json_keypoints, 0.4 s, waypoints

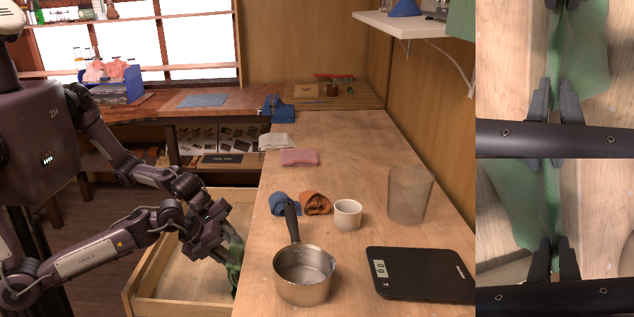R 588 -64 876, 63 11 -77, 78 -2 63, 8. L 590 28 876, 63 -15 -77, -77 2 -64, 11. Base. Camera 746 -791 1514, -14 90 -42, 99 12 -7
{"right": {"points": [512.2, -76.9, 968.5, 576.9, -63.2, 867.4, 598.7, -63.9, 885.1]}, "left": {"points": [514.5, 45.3, 967.4, 577.8, 28.0, 865.8, 601.7, 27.3, 885.5]}, "base": [0.0, 0.0, 0.000]}

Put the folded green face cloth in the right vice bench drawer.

{"right": {"points": [430.4, -78.6, 901.8, 484.6, -64.5, 794.8, 506.7, -65.1, 809.2]}, "left": {"points": [433.4, 44.8, 901.1, 486.8, 27.7, 794.1, 509.5, 27.0, 809.1]}, "base": [0.0, 0.1, 0.000]}
